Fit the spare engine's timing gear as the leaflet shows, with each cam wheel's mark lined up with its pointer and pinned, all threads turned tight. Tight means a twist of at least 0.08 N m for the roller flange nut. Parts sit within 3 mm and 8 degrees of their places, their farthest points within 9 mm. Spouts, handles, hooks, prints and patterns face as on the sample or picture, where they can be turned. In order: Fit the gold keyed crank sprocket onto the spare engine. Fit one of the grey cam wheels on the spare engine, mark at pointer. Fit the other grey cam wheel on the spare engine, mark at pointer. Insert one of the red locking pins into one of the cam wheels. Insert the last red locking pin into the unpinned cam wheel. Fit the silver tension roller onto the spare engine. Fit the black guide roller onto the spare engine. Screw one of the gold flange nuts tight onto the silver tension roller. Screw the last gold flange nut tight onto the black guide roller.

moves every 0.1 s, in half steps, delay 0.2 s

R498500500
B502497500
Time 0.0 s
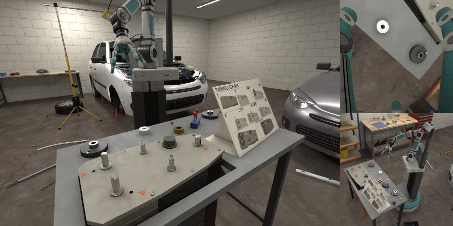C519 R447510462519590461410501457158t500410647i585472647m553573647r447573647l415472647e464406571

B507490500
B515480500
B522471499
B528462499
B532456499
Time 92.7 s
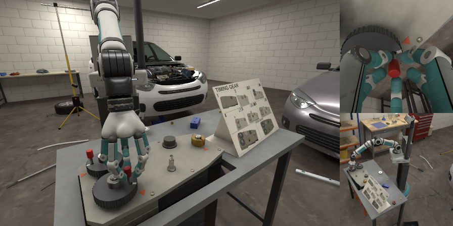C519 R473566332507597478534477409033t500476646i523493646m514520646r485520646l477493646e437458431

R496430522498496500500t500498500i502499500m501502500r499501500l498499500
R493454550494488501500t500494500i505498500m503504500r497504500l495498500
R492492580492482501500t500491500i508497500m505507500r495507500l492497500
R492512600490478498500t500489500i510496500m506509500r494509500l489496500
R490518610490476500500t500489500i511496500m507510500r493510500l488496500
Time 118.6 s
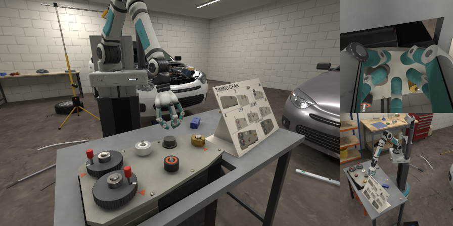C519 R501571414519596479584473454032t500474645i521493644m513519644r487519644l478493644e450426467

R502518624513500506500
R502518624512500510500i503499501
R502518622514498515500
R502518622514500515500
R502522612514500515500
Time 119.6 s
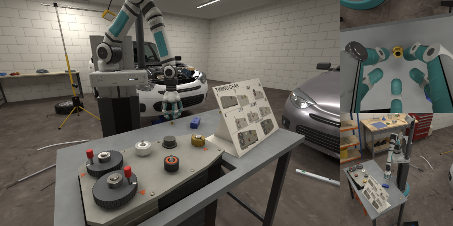C519 R502584475500600499587499451043t500470646i528491647m517524647r483524646l472491646e466428488

hold
hold
hold
hold
hold
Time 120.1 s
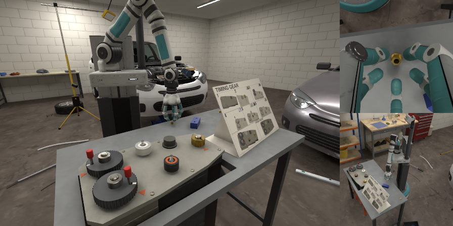C519 R502586475500600500587500451044t500470646i528491647m517524647r483524646l472491646e467429487

R498498498
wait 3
R500514502t500503500i497501500m498497500r502498500l503501500
R500528502t500505500i495502500m497496500r503496500l504501500
R498530502m497496500l505501500
R498524500t500505500i495502500m497496500r503496500l505501500
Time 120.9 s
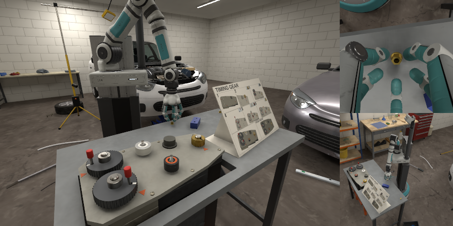C519 R502588475500600500587500451041t500471647i527491647m517523647r483524647l473491647e469431486

R498512500t500501499i498501499m499498499r501498499l502501499
Rt500505498i493502497m496494497r504494497l506502497
Rt500502500i498500500m499499500r501498500l502501500
Rt500502500i496501499m498497499r502497499l503501499
Rt500498502i502499502m501502502r499502502l498499502
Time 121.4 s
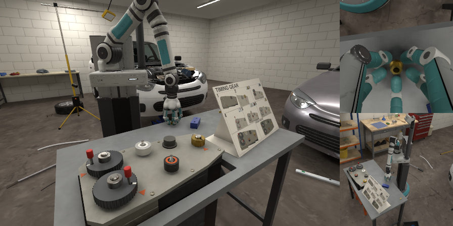C519 R502593475500600500587500451030t500477646i521493646m513518646r486519646l478493646e471434485

Rt500502501i498501501m499498501r501499501l501500501
Rt500504501i497501501m498497501r502498501l502501501
Rt500506500i495502500m497496500r503496500l504502500
Rt500506500i495502500m497495500r503496500l505502500
Rt500506500i495502500m497495500r503496500l505501500
Rt500506500i495502500m497496500r503496500l505501500
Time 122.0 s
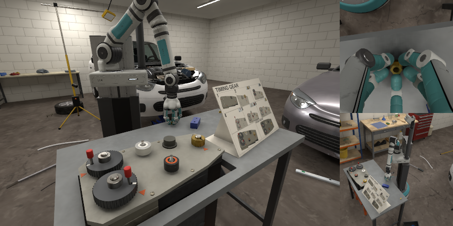C519 R502593475500600500587500451021t500481647i517494647m511515647r489516647l481494647e471434485

Rt500501500i494502500m499499500r503495500l505502500
Rt500504498i496501498m497496498r502497498l503501498
Rt500507495i492502494m494492494r505493494l508502495
Rt500509495i490503493m493490493r506492493l510503494
Rl509503495
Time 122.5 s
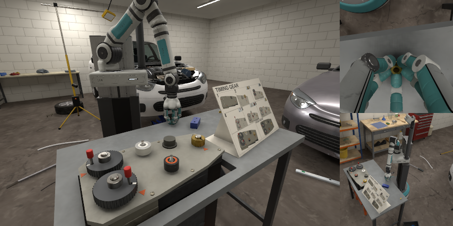C519 R502592475500600500587500451014t500485648i514496648m509512648r491513648l485495647e471433485

hold
Rr505493496l509502495
Rm495492495
hold
R498492502
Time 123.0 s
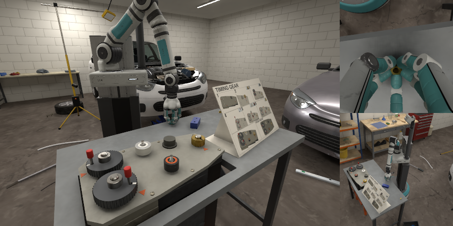C519 R502593475500600500587500451013t500486647i513496647m508511647r491512646l485496646e471434485

R498478500
R494462489498492498500
R487450469497478495500
R479448445493462493500
R473458424489446492500
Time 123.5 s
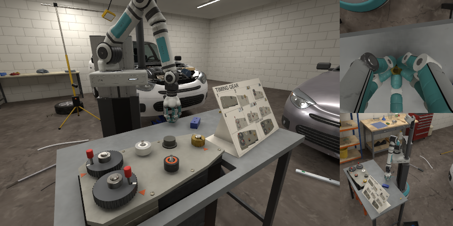C519 R502587473501600499589499455013t500486647i513496647m508511647r491512646l486496646e465428486

R471466411487438492500
R472470409485436493500
R472470409485436495500
R470468407482434499500
R469466405481432503500
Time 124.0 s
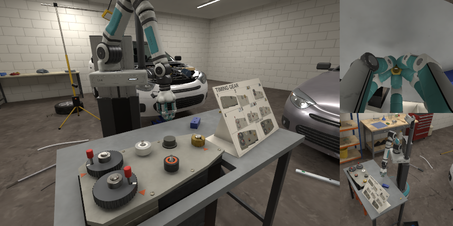C519 R495577451511599492599490506013t500486647i513496647m508511647r491512646l486496646e452421478

R469464401479430506500
R468466399478430508500
R468466399478430510500
R467464401480430511500i491502495l509501495
R469466405483432513500
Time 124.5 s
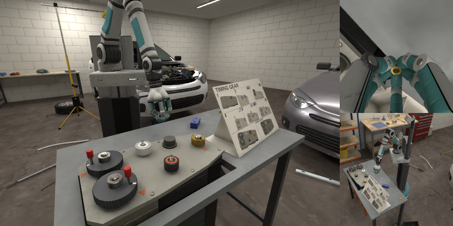C519 R488568424515597483576500565013t500486647i513496647m508511647r491512646l486496646e442419471

R470468407491436517500
R473468412496438520500
R474468408504436521500
R471466403512434525500
R472474409516438521500
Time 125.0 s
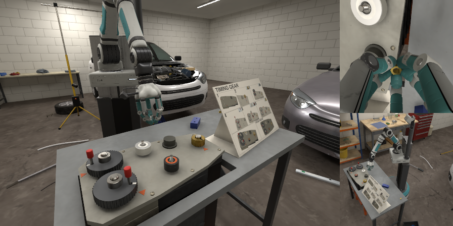C519 R480560398512598484523513596013t500486647i513496647m508511647r491512646l486495646e437422463

R477486425517446517500
R485504450512462512500
R492518478505482505500
R497516495
R498506502
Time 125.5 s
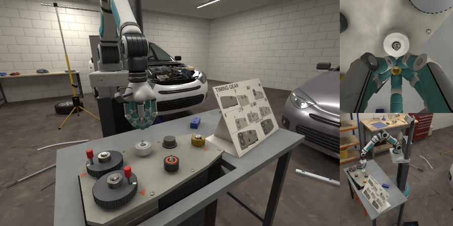C519 R474557378500600500476500597013t500486647i513496647m508511647r491512646l486495646e438432450

hold
hold
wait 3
R497496504
hold
hold
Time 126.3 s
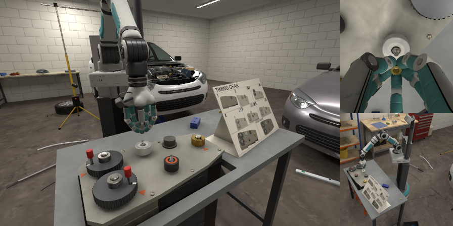C519 R474559378500600500475500597013t500486647i513496647m508511647r491512646l486495646e438432450

hold
R498512500
R498526500500498500500
R496536499
R496536499
